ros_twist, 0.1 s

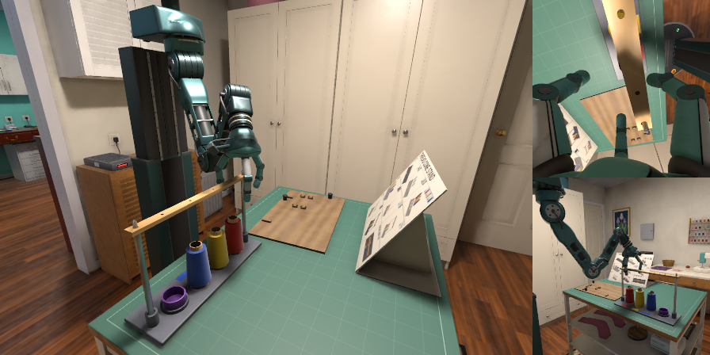R 450 -171 208, -2 -1 -100, -75 66 1, 92, tips 0 -60 152, 44 25 152, -45 26 152. Base. Camera 838 -670 452, -50 80 -32, 85 53 0

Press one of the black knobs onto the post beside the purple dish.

twist: {linear: {x: -0.030, y: 0.214, z: -0.051}, angular: {x: 0.00, y: 0.02, z: 0.53}}
gripper: {position: 0.073}
thumb: {thumb_x: 0.000, thumb_y: 0.034, thumb_z: 0.000}
index: {index_x: -0.020, index_y: -0.017, index_z: 0.001}
middle: {middle_x: 0.015, middle_y: -0.014, middle_z: 0.001}
cmd_vel: {linear: {x: 0.000, y: 0.000}, angular: {z: 0.00}}
